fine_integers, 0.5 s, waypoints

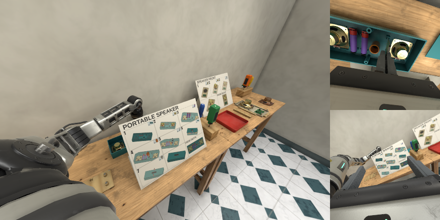R 264 -243 404, 42 91 -7, 87 -42 -25, 110. L 430 454 65, 0 0 -100, 92 -39 0, 2. Base. Head 34 34. Camera 113 50 560, 68 47 -56, 57 -83 0
26385,-24274,40351,-16449,-7748,-13005,11000,42955,45419,6452,26131,17404,53,242,0,0,0,6006,5999

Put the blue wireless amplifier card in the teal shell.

26380,-24274,40353,-16450,-7748,-13005,11000,43115,45407,5545,26131,17395,50,0,8,2,-1,6035,6015
